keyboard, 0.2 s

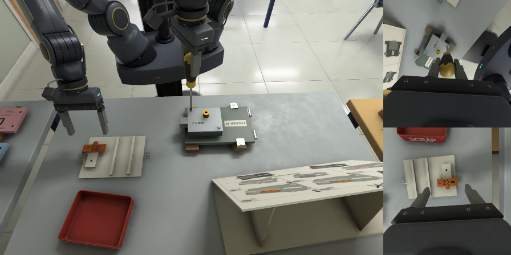R -306 500 350, 1 91 -41, -100 0 -2, 88. L -8 351 438, -3 100 -2, -49 0 87, 33. Base. Camera 582, -1 82 58, 100 2 0

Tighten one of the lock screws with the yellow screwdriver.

L> s2 e25 x10
